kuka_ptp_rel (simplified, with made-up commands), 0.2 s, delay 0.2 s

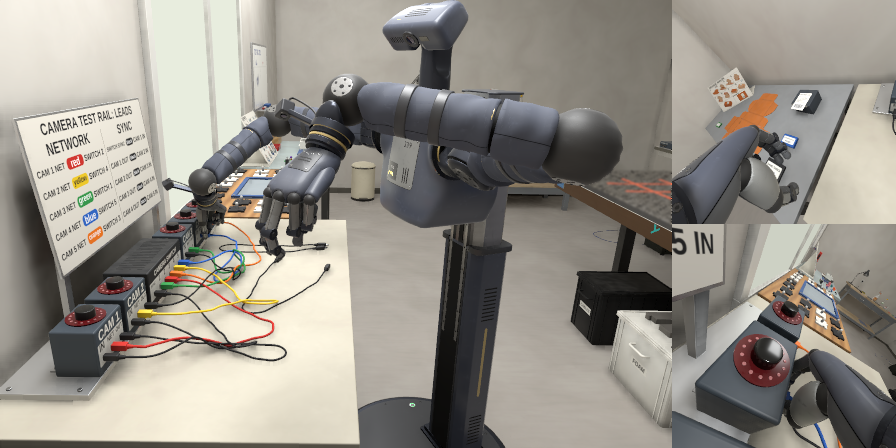R joints 92 51 -120 84 -111 92 -27, 526 -460 47, 10 -8 -99, -40 -92 3, 8, tips 12 37 123, 24 59 125, 11 60 125, -10 43 56, -22 42 51. L joints 130 72 -114 120 -109 87 -98, 491 362 303, 5 -6 -100, -82 -58 -1, 33, tips 15 -22 124, 23 -71 125, 6 -71 125, -10 -40 66, -22 -39 59. Torso joints 679. Base. Camera 660 996 544, -34 -89 -31, -94 35 1

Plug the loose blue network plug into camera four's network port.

R: PTP_REL {A1 0.92, A2 0.93, A3 0.18, A4 1.42, A5 0.13, A6 0.93, A7 0.24}
R: GRIP(13.0)
R: SET_thumb({thumb_x 0.0, thumb_y -1.3, thumb_z 0.1})
R: SET_index({index_x -0.2, index_y 3.8, index_z 0.2})
R: SET_middle({middle_x 0.5, middle_y 4.7, middle_z 0.3})
L: PTP_REL {A1 0.13, A2 0.20, A3 0.06, A4 0.25, A5 0.01, A6 0.14, A7 0.02}
SET_base({forward 0.2, left 0.0, turn_left 0.05})
